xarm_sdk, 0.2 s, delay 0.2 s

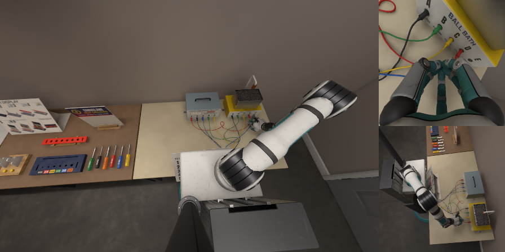R 463 -353 886, 64 14 -76, -5 -98 -22, 7, tips 0 -11 146, 11 -3 146, 4 8 146, -9 11 147, -11 -4 146. Base. Camera 4 180 1792, 45 -3 -89, -7 -100 0
arm.set_servo_cartesian([463.2, -352.5, 886.2, -164.1, -38.0, -12.7])
arm.set_gripper_position(36)
arm.move_thumb(0.0, -10.7, 146.0)
arm.move_index(11.1, -2.9, 145.7)
arm.move_middle(3.8, 8.0, 146.0)
arm.move_ring(-9.0, 11.2, 146.8)
arm.move_little(-11.3, -4.2, 145.7)
base.move(0.0, 0.0, 0.0)

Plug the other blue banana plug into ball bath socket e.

arm.set_servo_cartesian([493.6, -425.2, 863.7, -164.8, -38.2, -17.2])
arm.set_gripper_position(0)
arm.move_thumb(0.0, -8.4, 144.9)
arm.move_index(8.5, -1.4, 144.1)
arm.move_middle(1.2, 5.3, 144.1)
arm.move_ring(-5.8, 7.3, 143.8)
arm.move_little(-8.0, -2.5, 143.8)
base.move(0.2, 0.0, 0.0)
